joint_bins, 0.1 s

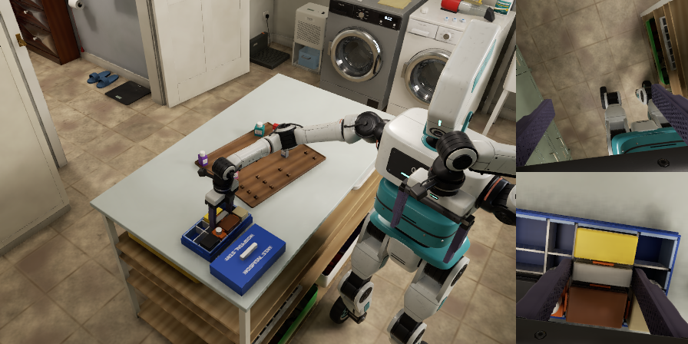R joints 42 58 -34 75 -122 95 83, 485 -519 57, 2 -10 -99, -98 -18 0, 80. L joints 154 22 -126 79 -34 100 -138, 412 156 483, 0 0 -100, 0 -100 0, 128. Torso joints 387. Base. Camera 1139 378 1259, -51 -55 -66, -74 67 1

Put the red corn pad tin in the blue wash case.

131 130 129 131 130 133 129 173 128 128 128 128 128 128 128 255 128 128 128 128
